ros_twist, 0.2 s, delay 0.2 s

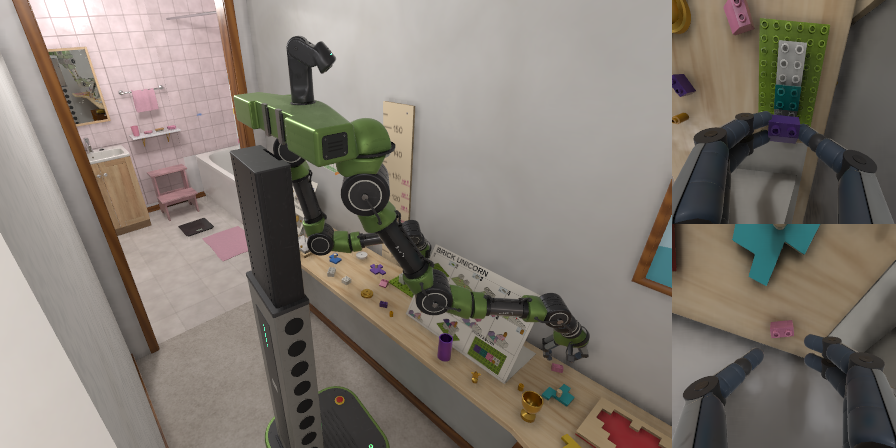R 599 -547 924, 19 16 -97, -63 78 1, 44, tips 0 -31 146, 12 30 147, -12 30 147. L 494 9 948, -5 2 -100, 99 13 -5, 26, tips 0 21 144, 12 -21 146, -12 -22 146. Base. Camera -403 -953 1893, 42 77 -47, 86 -50 -5

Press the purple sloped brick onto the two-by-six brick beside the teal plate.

right_twist: {linear: {x: -0.002, y: 0.001, z: 0.002}, angular: {x: 0.00, y: 0.00, z: 0.00}}
right_gripper: {position: 0.044}
right_thumb: {thumb_x: 0.000, thumb_y: 0.000, thumb_z: 0.000}
right_index: {index_x: 0.000, index_y: 0.000, index_z: 0.000}
right_middle: {middle_x: 0.000, middle_y: 0.000, middle_z: 0.000}
left_twist: {linear: {x: -0.004, y: 0.001, z: -0.001}, angular: {x: 0.00, y: 0.00, z: 0.00}}
left_gripper: {position: 0.011}
left_thumb: {thumb_x: 0.000, thumb_y: 0.000, thumb_z: 0.000}
left_index: {index_x: 0.000, index_y: 0.000, index_z: 0.000}
left_middle: {middle_x: 0.000, middle_y: 0.000, middle_z: 0.000}
cmd_vel: {linear: {x: 0.000, y: 0.000}, angular: {z: 0.00}}
